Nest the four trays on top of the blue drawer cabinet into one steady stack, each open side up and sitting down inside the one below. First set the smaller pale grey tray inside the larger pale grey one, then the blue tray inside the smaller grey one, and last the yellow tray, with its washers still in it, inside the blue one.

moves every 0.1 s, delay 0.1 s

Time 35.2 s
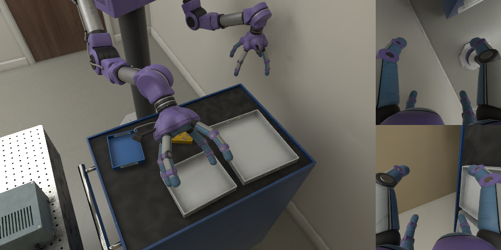C550 R516663344541551425547559566186t500397679i603500679m500603679r397500679 L587717536501600500431500427195t500610679i610500679m500390679r390500679

R516508504501498506500
R506503501
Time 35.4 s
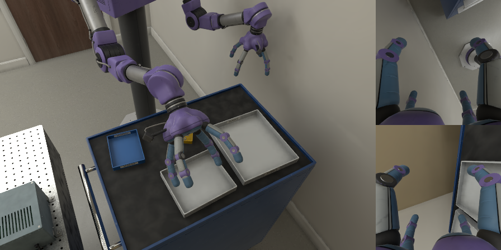C550 R519664345540553425544560567186t500397679i603500679m500603679r397500679 L587717536500600500432500427195t500610679i610500679m500390679r390500679

hold
R499501500
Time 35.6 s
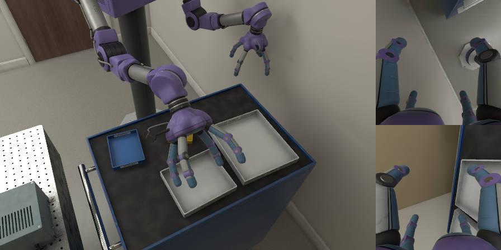C550 R519664345540553425544560567186t500397679i603500679m500603679r397500679 L587717536500600500432500427195t500610679i610500679m500390679r390500679

hold
R500500500
R500500500
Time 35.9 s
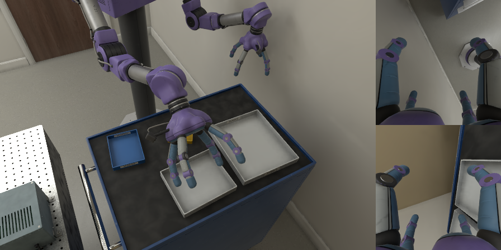C550 R519664345540553425544560567186t500397679i603500679m500603679r397500679 L587717536500600500432500427195t500610679i610500679m500390679r390500679

R499506500
R499515500
R499522499
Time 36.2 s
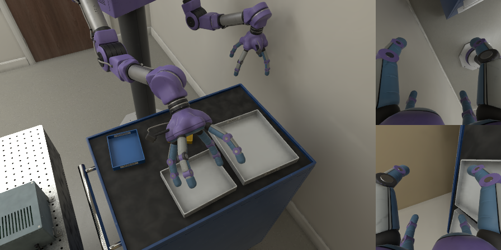C550 R518667345540553426544560567186t500397679i603500679m500603679r397500679 L587717536500600500432500427195t500610679i610500679m500390679r390500679

R500525500
R500522500
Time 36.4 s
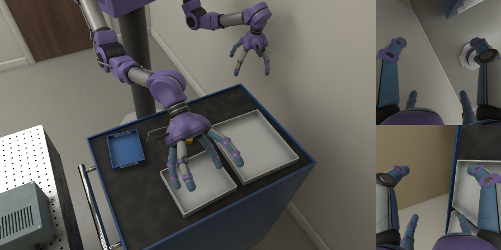C550 R518671344540553426544560567186t500397679i603500679m500603679r397500679 L587717536500600500432500427195t500610679i610500679m500390679r390500679

R500516500
R500509500
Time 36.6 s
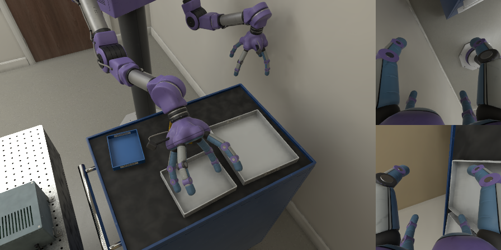C550 R518676344540553426544560567186t500397679i603500679m500603679r397500679 L587717536500600500432500427195t500610679i610500679m500390679r390500679

R500506500
hold
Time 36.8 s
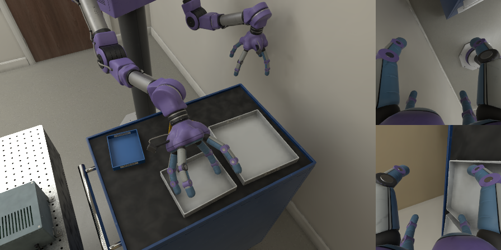C550 R518677345540553426544560567186t500397679i603500679m500603679r397500679 L587717536500600500432500427195t500610679i610500679m500390679r390500679

hold
hold
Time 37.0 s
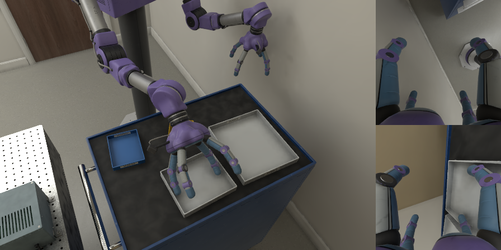C550 R518678344540553425544560567186t500397679i603500679m500603679r397500679 L587717536500600500432500427195t500610679i610500679m500390679r390500679

Ri512500496m500512496
Ri515500494m500515494
Ri514500494m500514494
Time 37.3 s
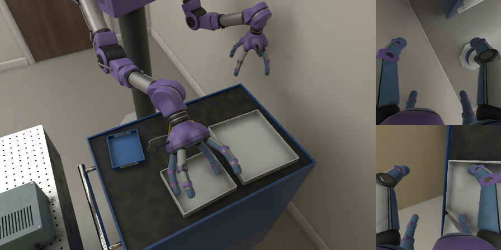C550 R518678344540553426544560567192t500397679i609500677m500609677r397500679 L587717536500600500432500427195t500610679i610500679m500390679r390500679

Ri511500496m500510496
Ri510500496
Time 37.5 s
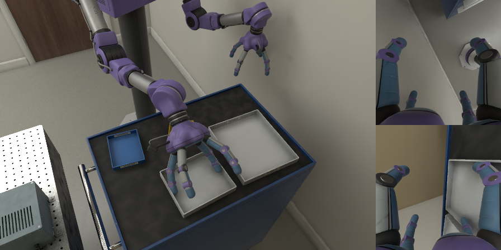C550 R518678344540553425544560567195t500397679i616501674m501616674r397500679 L587717536500600500432500427195t500610679i610500679m500390679r390500679

Ri512498494m498508497
Ri515496492m496511495
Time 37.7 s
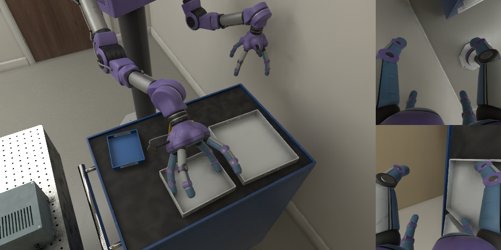C550 R518677344540553426544560567195t500397679i618502674m502617674r397500679 L587717536500600500432500427195t500610679i610500679m500390679r390500679

Ri515495492m494513493
Ri514493492m492515492
Ri514491492m490515492
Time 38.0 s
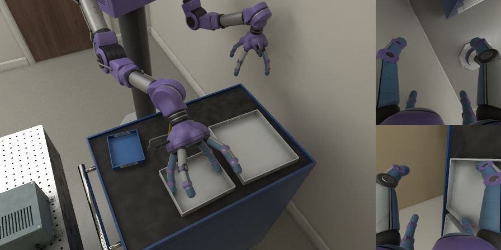C550 R518677344540553426544560567195t500397679i618502674m502617675r397500679 L587717536500600500432500427195t500610679i610500679m500390679r390500679

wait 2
R500496500
R500488500
R500476500
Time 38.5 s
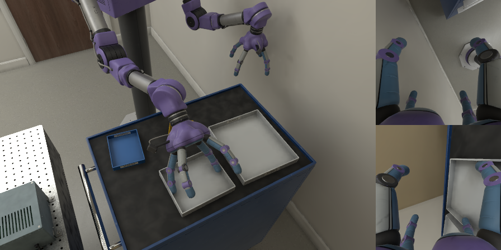C550 R518676344540553426544560567195t500397679i619502674m502617674r397500679 L587717536500600500432500427195t500610679i610500679m500390679r390500679

R502470502
R512469509
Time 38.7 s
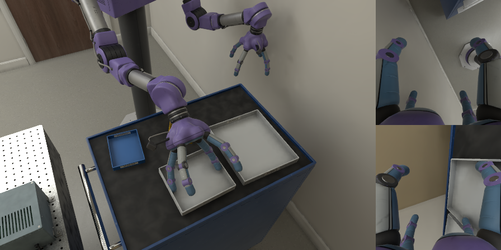C550 R518671345540553425544560567195t500397679i619502674m502617674r397500679 L587717536500600500432500427195t500610679i610500679m500390679r390500679

R523472517500501500500
R532483524
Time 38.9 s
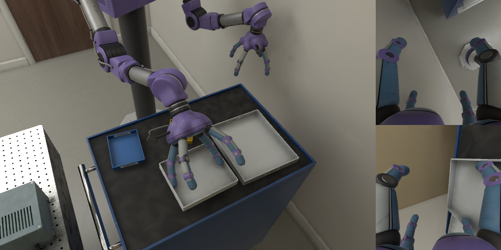C550 R522664347540553425544560567195t500397679i619502674m502617674r397500679 L587717536500600500432500427195t500610679i610500679m500390679r390500679

R537496529500502500500
R540503530500502500500
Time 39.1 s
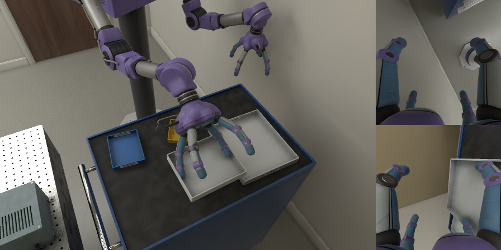C550 R531662354539553425546560566195t500397679i619502674m502617674r397500679 L587717536500600500432500427195t500610679i610500679m500390679r390500679

R541502531500502500500
R540502530
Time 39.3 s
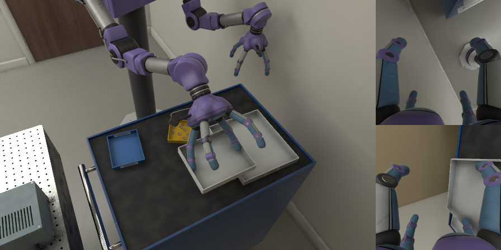C550 R538662359538553424546560565195t500397679i619502674m502617674r397500679 L587717536500600500432500427195t500610679i610500679m500390679r390500679

R539502530500501500500
R539502530500502500500
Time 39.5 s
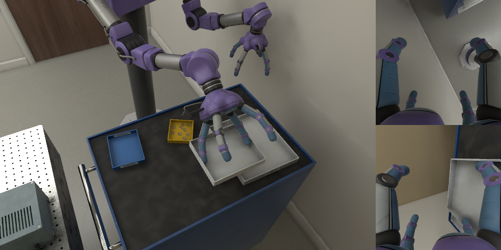C550 R549663367537553424547560565195t500397679i619502674m502617674r397500679 L587717536500600500432500427195t500610679i610500679m500390679r390500679

R539503530
R535501527501501500500
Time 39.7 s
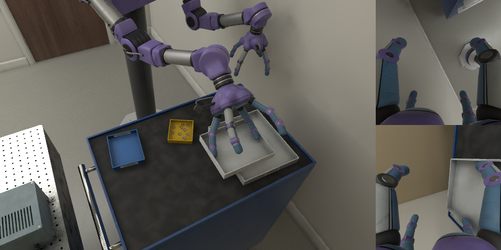C550 R557663373536553423548560564195t500397679i619502674m502617674r397500679 L587717536500600500432500427195t500610679i610500679m500390679r390500679

R529501523501501500500
R521500516
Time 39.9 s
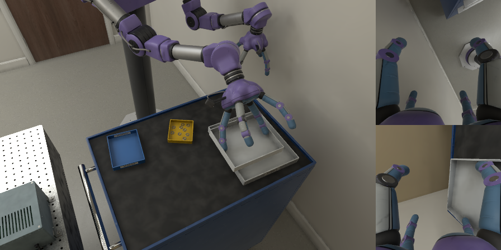C550 R562664377536553423549560564195t500397679i619502674m502617674r397500679 L587717536500600500432500427195t500610679i610500679m500390679r390500679

R514501511
R507500505500500500500
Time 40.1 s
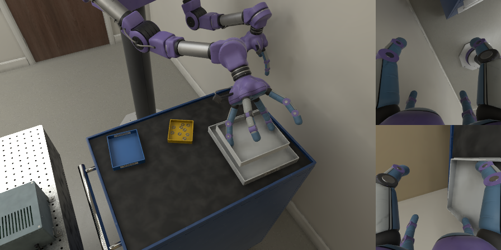C550 R567664380535553423549560564195t500397679i619502674m502617674r397500679 L587717536500600500432500427195t500610679i610500679m500390679r390500679

hold
hold
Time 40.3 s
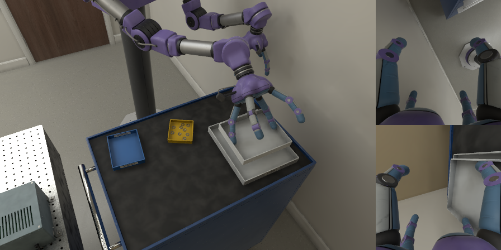C550 R568664381535553423549560563195t500397679i619502674m502617674r397500679 L587717536500600500432500427195t500610679i610500679m500390679r390500679

hold
hold
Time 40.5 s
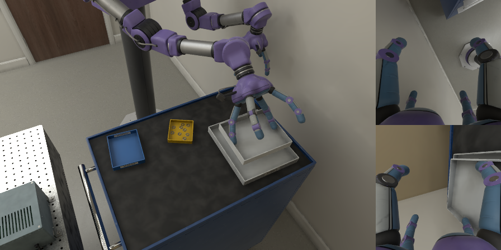C550 R568664381535553423549560563195t500397679i619502674m502617674r397500679 L587717536500600500432500427195t500610679i610500679m500390679r390500679

R499506500
R499513501499500499500
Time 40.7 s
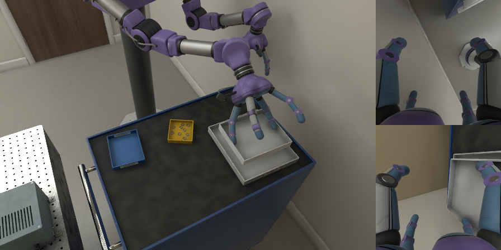C550 R568665381535553423549560563195t500397679i619502674m502617674r397500679 L587717536500600500432500427195t500610679i610500679m500390679r390500679

R499520501
R500522500
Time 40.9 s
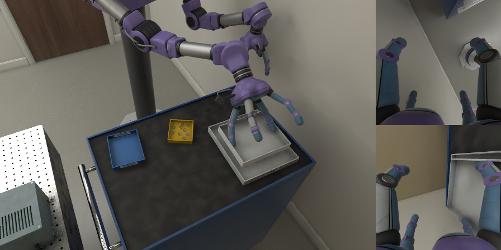C550 R568670381536552422549560563195t500397679i619502674m502617674r397500679 L587717536500600500432500427195t500610679i610500679m500390679r390500679

R500519500
R500514500
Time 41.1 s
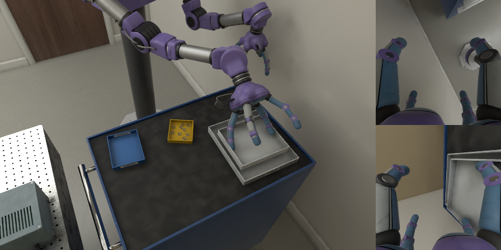C550 R568674381536552422549560563195t500397679i619502674m502617674r397500679 L587717536500600500432500427195t500610679i610500679m500390679r390500679

R500509500
R500505500
